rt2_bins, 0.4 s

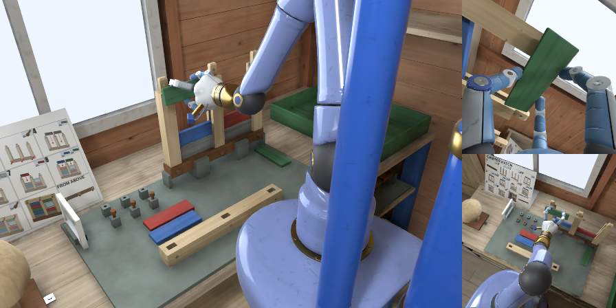R 595 -22 1115, 98 6 -17, 17 -1 98, 61, tips 0 -36 147, 33 23 147, -33 22 148. Base. Camera -272 500 1519, 67 -52 -53, -63 -78 -3

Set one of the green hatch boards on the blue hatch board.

0 139 100 147 124 99 121 173 128 128 128 128 128 128 128 128 128 128 128 128
